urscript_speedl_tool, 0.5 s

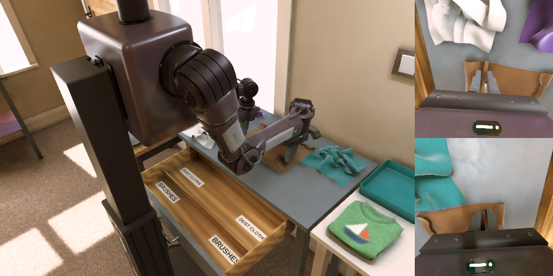R 240 775 880, -15 98 -12, -77 -19 -60, 14. L 78 776 1070, -15 98 -12, 77 19 61, 14. Base. Camera 1613, -6 59 80, 100 10 0

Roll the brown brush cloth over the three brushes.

speedl(in_tool([-0.008, -0.048, -0.010, 0.22, 0.00, 0.00]), a=5) # right
rq_move(223) # right
speedl(in_tool([-0.003, 0.054, -0.011, -0.22, -0.01, 0.00]), a=5) # left
rq_move(224) # left
set_base([0.000, 0.000, 0.000])
